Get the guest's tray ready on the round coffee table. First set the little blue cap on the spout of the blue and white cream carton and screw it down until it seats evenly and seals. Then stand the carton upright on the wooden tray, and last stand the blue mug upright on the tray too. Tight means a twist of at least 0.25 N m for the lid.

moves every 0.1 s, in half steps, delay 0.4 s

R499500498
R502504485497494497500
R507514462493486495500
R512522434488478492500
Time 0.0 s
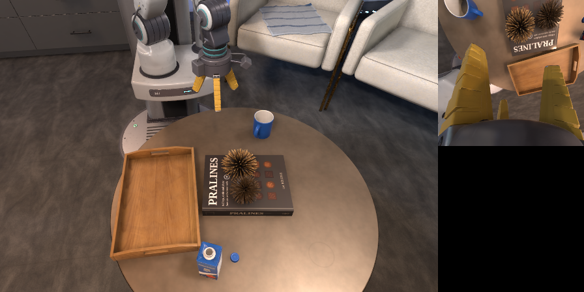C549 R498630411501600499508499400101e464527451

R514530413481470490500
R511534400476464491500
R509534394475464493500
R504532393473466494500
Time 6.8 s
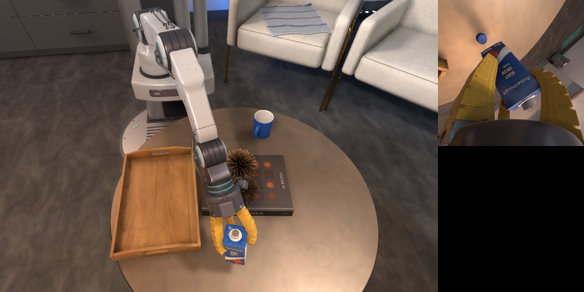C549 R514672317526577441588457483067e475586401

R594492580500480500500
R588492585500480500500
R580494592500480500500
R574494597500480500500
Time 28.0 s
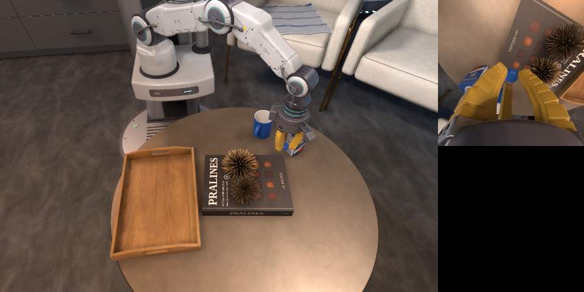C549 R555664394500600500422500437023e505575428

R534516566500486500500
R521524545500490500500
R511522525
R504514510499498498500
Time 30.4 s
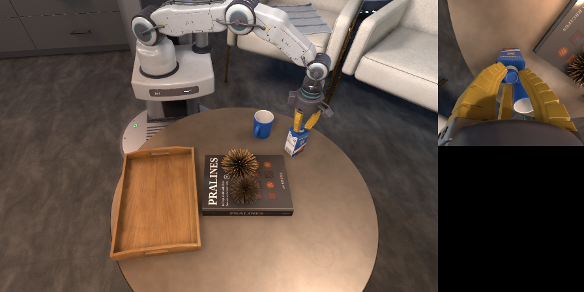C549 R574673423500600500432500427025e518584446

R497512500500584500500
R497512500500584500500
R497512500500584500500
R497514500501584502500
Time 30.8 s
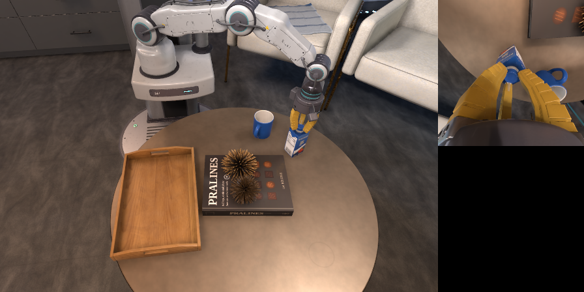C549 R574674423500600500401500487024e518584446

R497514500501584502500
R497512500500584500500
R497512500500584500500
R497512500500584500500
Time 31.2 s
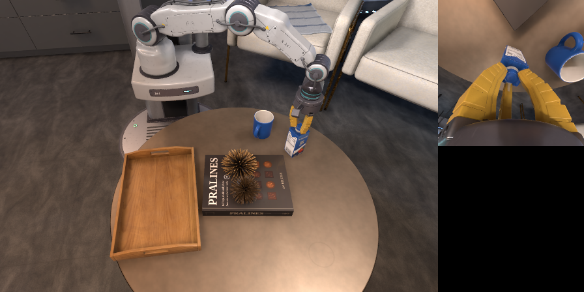C549 R574674423500600500412500548024e518584446

R497512500500584500500
R497512500500584500500
R497512500500584500500
R497512500500584500500
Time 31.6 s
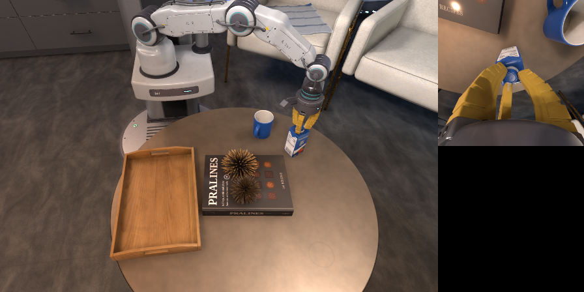C549 R574674423500600500457500590025e518585446

R497512500500584500500
R497512500500584500500
R497514500500584500500
R497512500500584500500
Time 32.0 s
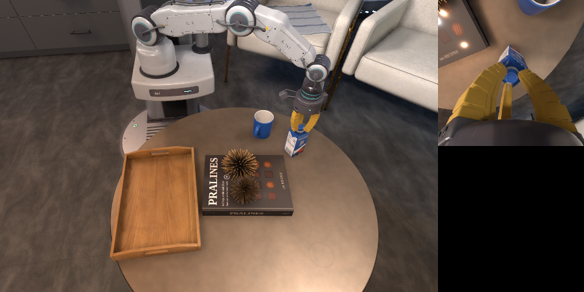C549 R574675423500600500517500598024e518585446

R497512500500586500500
R497512500500586500500
R497512500500584500500
R497512500501584502500
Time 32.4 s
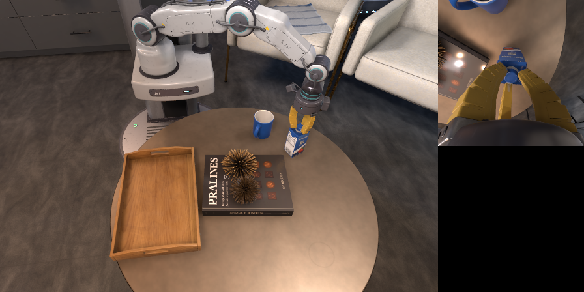C549 R574675423500600500566500575025e518585446

R497514500501584502500
R497514500500584500500
R497512500500584500500
R497512500500578500500
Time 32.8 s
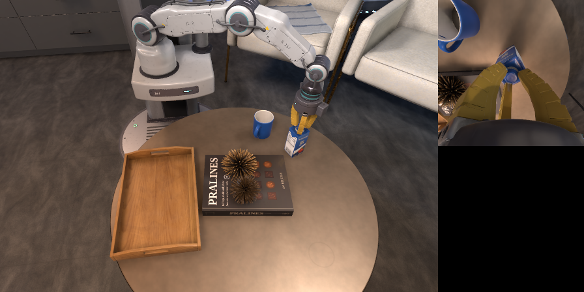C549 R574675423500600500599500514025e518585446

R497512500500550500500
hold
hold
hold
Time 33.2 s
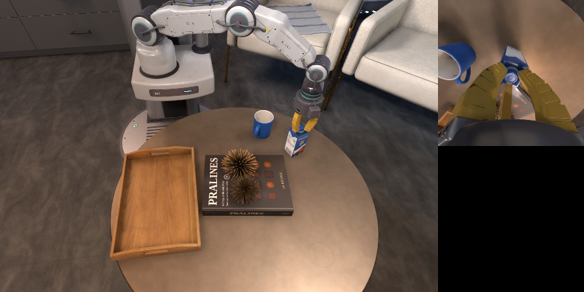C549 R574675423500600500592500460025e518585446

R497498500
R496496501501502502511
hold
hold
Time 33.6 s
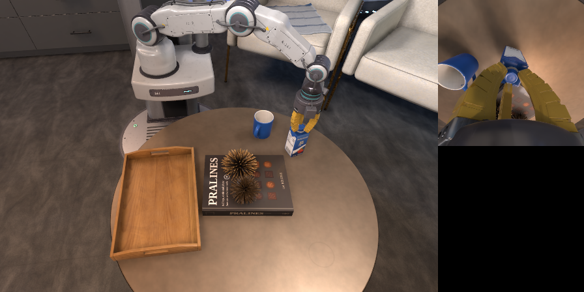C549 R574675423500600500581499442025e518585446

R497498500
hold
hold
R499498498
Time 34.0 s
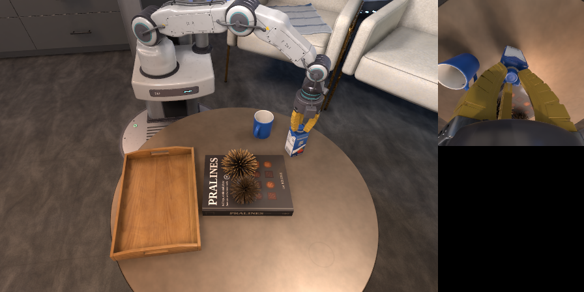C549 R574675423500600500581500441026e518584446

R499492498
R499486498
R498484501
R498488501
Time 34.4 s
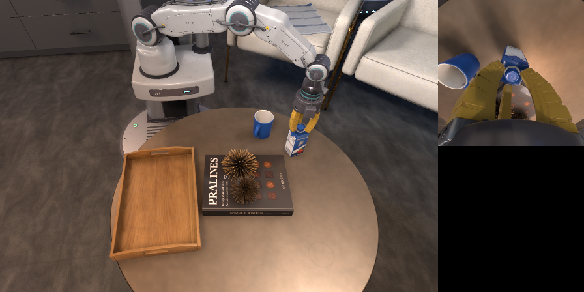C549 R574674423500600500581500441035e518584446

R498492501
R499496498
hold
R499500498500500500477
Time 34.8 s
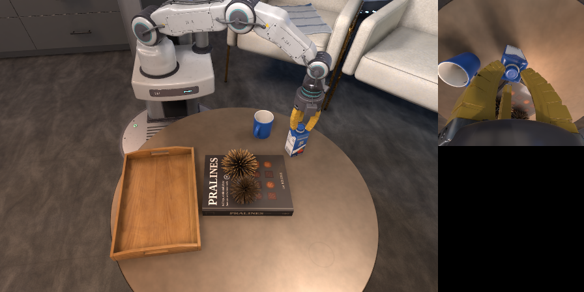C549 R574672423500600500581500441035e518583446

hold
hold
hold
hold
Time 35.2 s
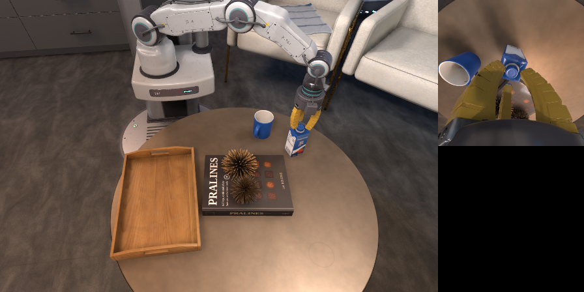C549 R574671423500600500581500441035e518582446

hold
hold
hold
R498500501
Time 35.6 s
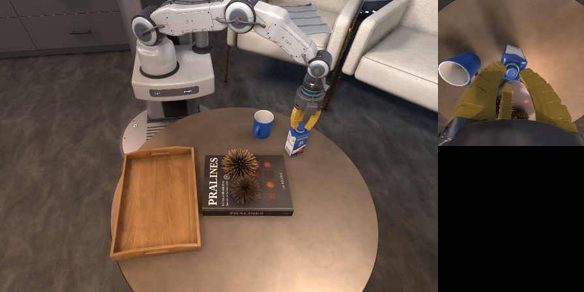C549 R574671423500600500581500441026e518582446

R498508501
R497516500
R497520500
R497520500500502500500
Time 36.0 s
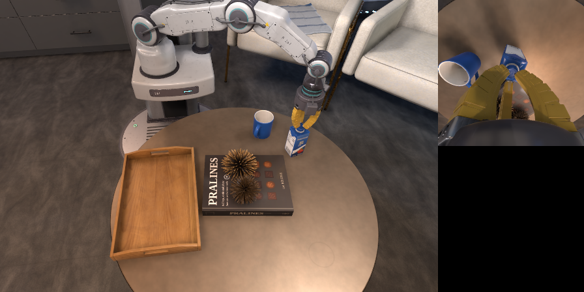C549 R574671423500600500581500441013e518582446

R497526500500516500500
R494532500501530502500
R493538501501536502500
R490542501501538502500
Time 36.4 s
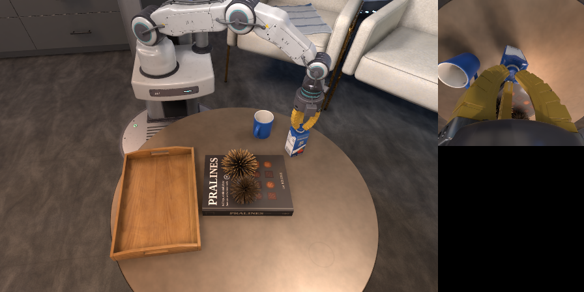C549 R574673423500600500581500441014e518583446

R490546501503540503500
R489550499504540505500
R489550499504536505500
R487548501502534506500
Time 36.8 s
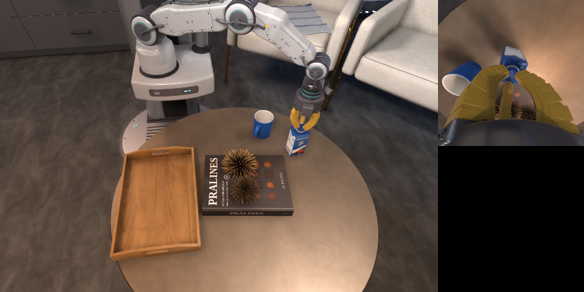C549 R575673423502600499567498426015e518584446

R487548501504534505500
R487548501503534503500
R487548501503534503500
R486546499502534506500
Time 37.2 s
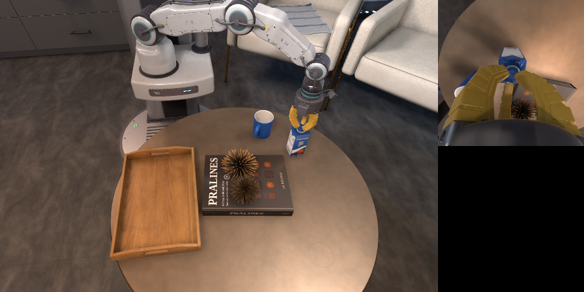C549 R575674423502600499546498411014e518584446

R486546499504534507500
R486546499502534506500
R486546499504534505500
R487546501504532505500
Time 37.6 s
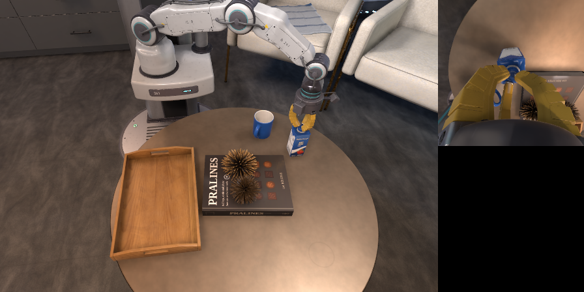C549 R575674423503600499524498403012e518584446

R487546501502522506500
R487544501
hold
hold
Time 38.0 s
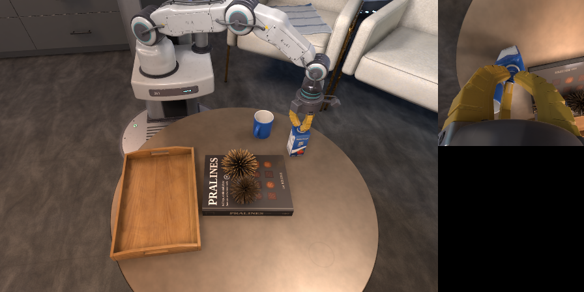C549 R575674423502600499501499400010e518584446

R496516495
R503488492501502502540
R503474492498500491540
R496466498493496480540
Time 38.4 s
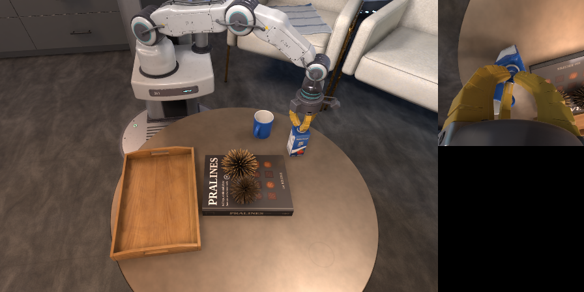C549 R575674423502600499495499400009e518585446

R484470506488486474540
R478480508485478471540
R475490508481472469540
R473496508478468469540
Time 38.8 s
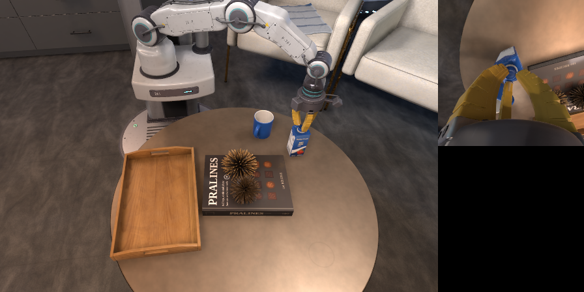C549 R575672422503600499495499400017e518582446

R476506505474466470540
R483516502472468468540
R489528496470472468500
R495536491470476468500
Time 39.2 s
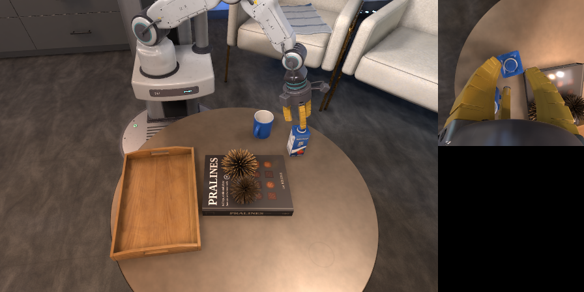C549 R572667424525596490509487401052e510563449

R499534490472480474500
R501526492477486480500
R499516493485492486500
hold
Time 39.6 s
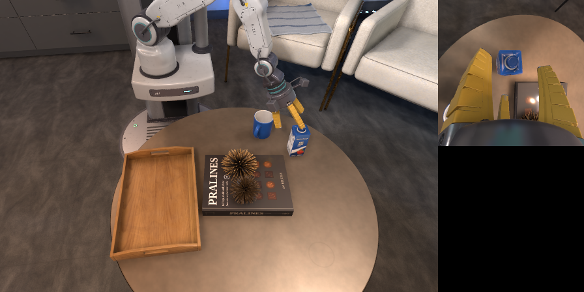C549 R568671424553582478527459413090e508560449

R500500497
hold
hold
hold
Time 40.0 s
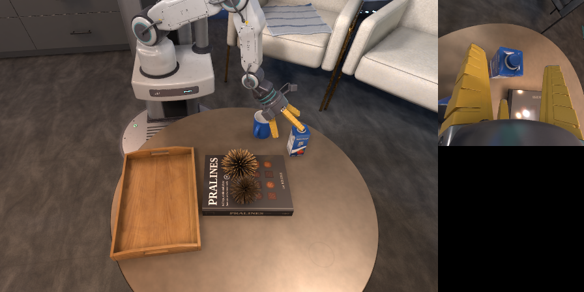C549 R568676423565571472528444422101e512568447

hold
R500500497
hold
R497500497
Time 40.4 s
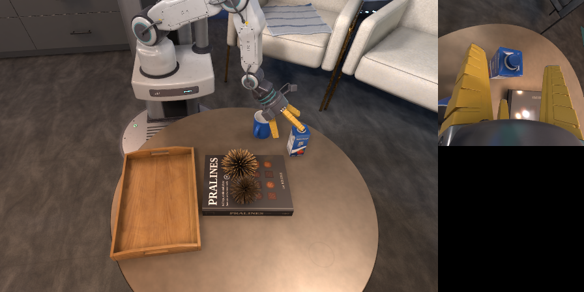C549 R568676423565571472528444422101e512568447

hold
hold
R506516498
R513532494
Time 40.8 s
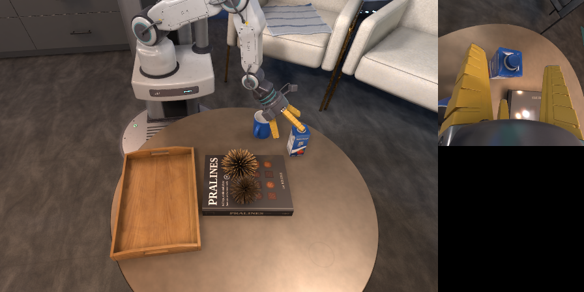C549 R568676423565571472528444422101e512569446

R518544490
R521548487
R519542489
R516530491
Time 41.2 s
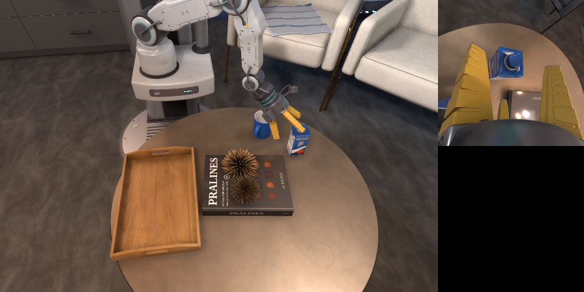C549 R569679422565571472528444422101e513570446

R510520494
R507514496
hold
hold
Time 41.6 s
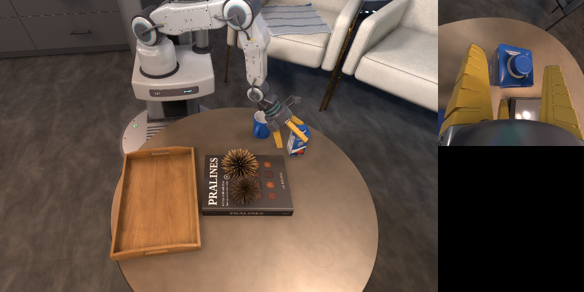C549 R573688420565571472528444422101e516580445

hold
R499500498500500500460
R499500498500500500460
R499500498500500500460
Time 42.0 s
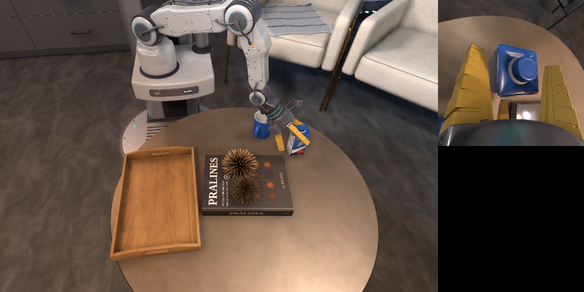C549 R575690420565571472528444422101e517584444

hold
R499498498500500500463
hold
hold
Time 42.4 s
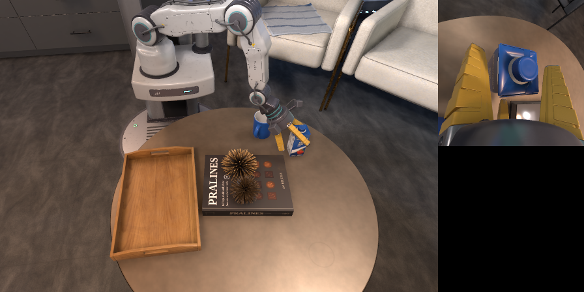C549 R575690419565571472528444422099e517584444

hold
hold
R498502494
R498498494
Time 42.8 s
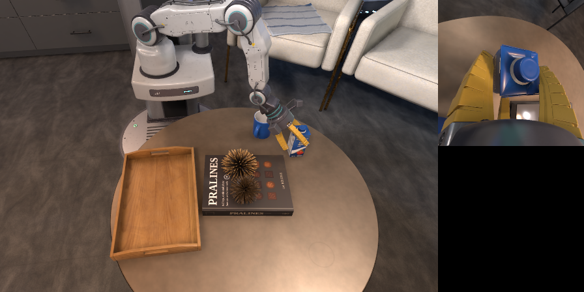C549 R575690420565571472528444422079e517583444

R498488494
R499470493
R499448493
R499438496
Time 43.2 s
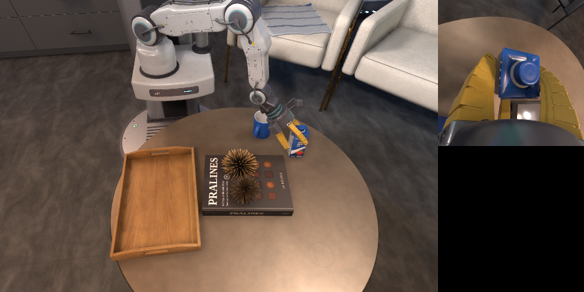C549 R575690420564571472528444422070e517583445

R499438498500500497493
R499456498502500499504
R499478498500500500500
hold
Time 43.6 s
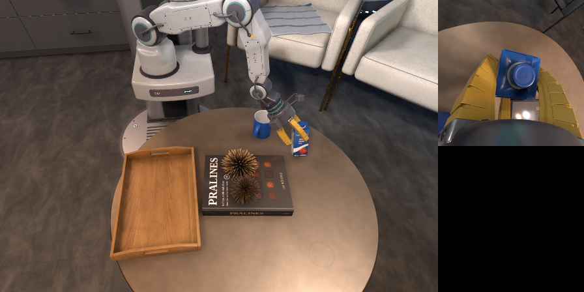C549 R575684420564571472528444422063e516578445

hold
hold
hold
hold
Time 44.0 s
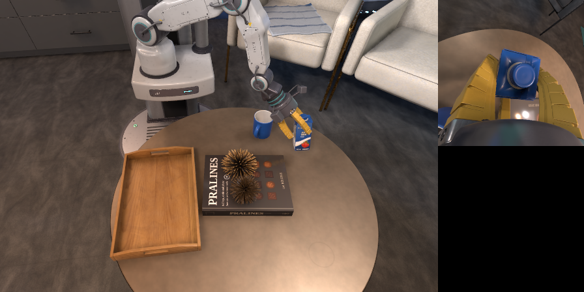C549 R575675420564571472528444422063e513570446

R499474496503504500500
R501448489507508502500
R495428473511514504500
R486424457514520504500
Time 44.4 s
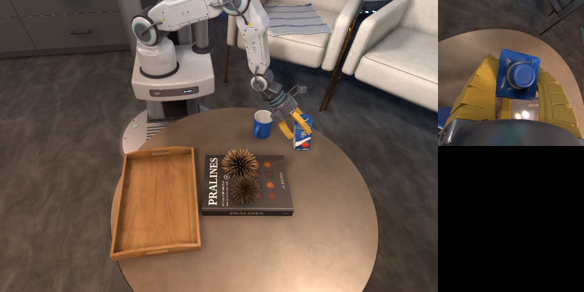C549 R575675420565571472528444422063e513570446

R471438433512524505500
R453458413508526503500
R443474407506526500500
R437484406506526500500
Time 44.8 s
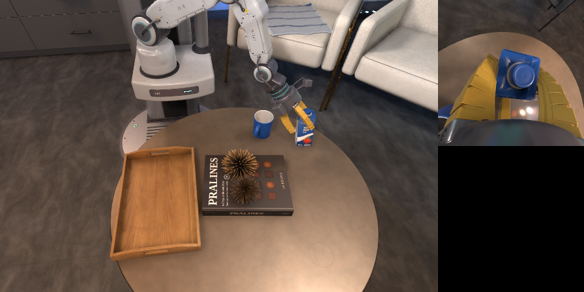C549 R574664416561574472523450417063e509562446

R433490408506526500500
R428490412504526502500
R425490414503526500500
R420492418503526500504
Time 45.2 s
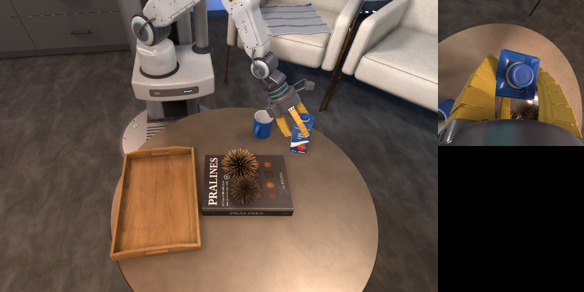C549 R564656398553577466507456411063e500555441

R416494422503524500500
R413494425503524500500
R408496429503524500500
R407496433503524500500
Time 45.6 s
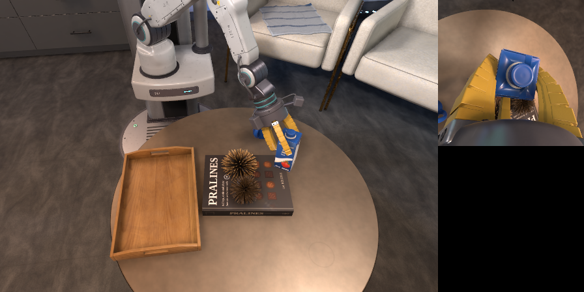C549 R549655380545579459489459409063e493553433

R404496438502524499500
R400496444502524499500
R397498449502524499500
R395500453502524499500
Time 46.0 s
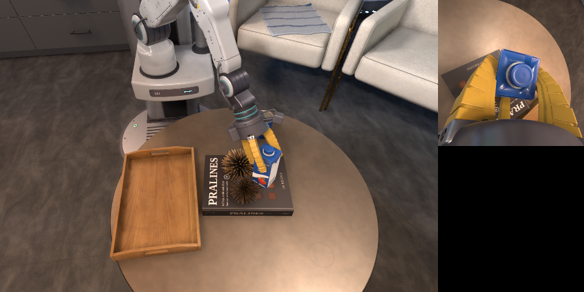C549 R531654364537580453473461412063e484552425

R394500457502524499500
R392500464503524500500
R389502470500522500500
R388504475500522500500
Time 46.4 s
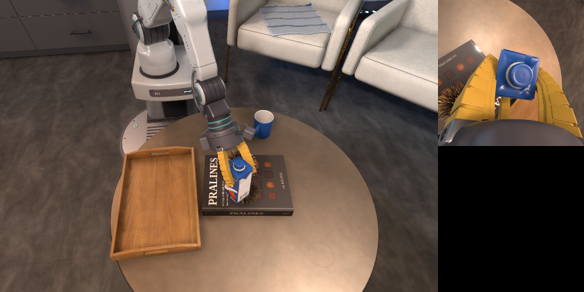C549 R510654353528581448457463418063e475551420

R388504481500522500500
R388504484500522500500
R387506490500524500500
R387510495500524500500
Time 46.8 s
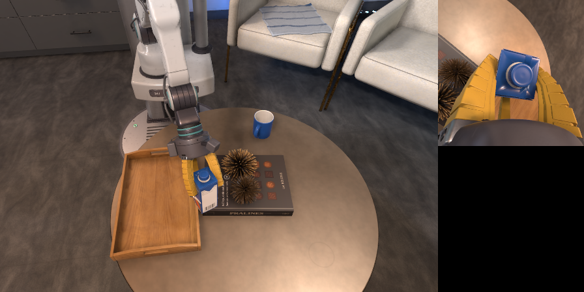C549 R487655345519581445443463426063e464551416

R387516501500522500500
R390526505500522500500
R405544506500520500500
R424564508500516500500
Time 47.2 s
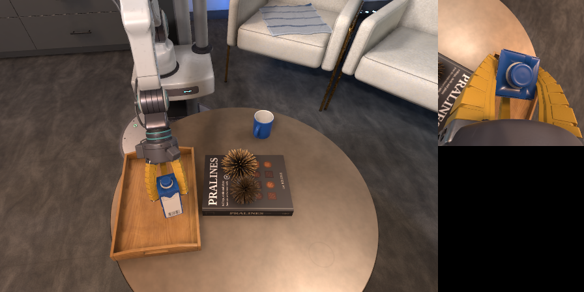C549 R464656343509582443431464437063e454550413

R457576506
R484574503
R496556501
R498534501
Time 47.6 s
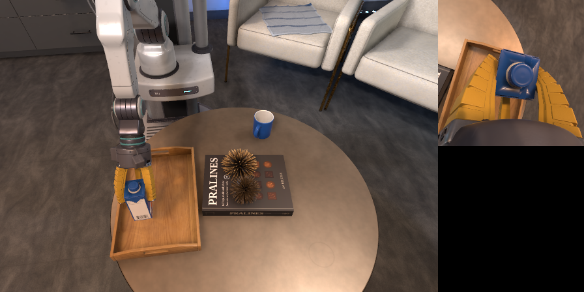C549 R443664344500582442422464449063e443554409

R500512500
hold
hold
hold
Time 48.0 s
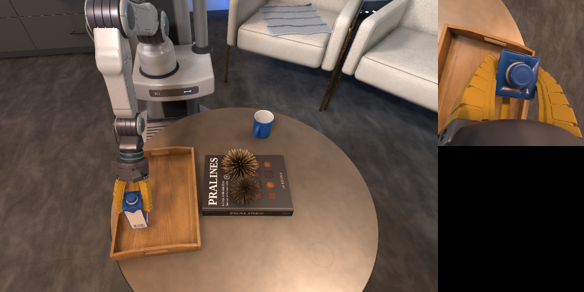C549 R439679344499581442421463451063e440566402

hold
hold
R500498503
hold
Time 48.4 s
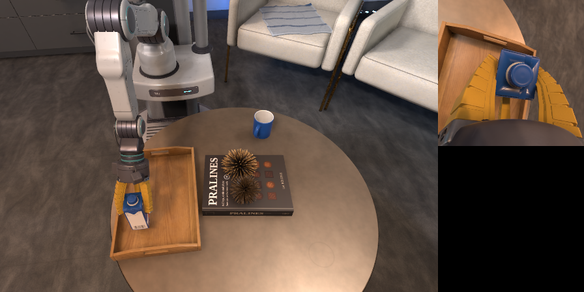C549 R439680344499582442421464451063e440567401

hold
hold
R500510500
R500522500
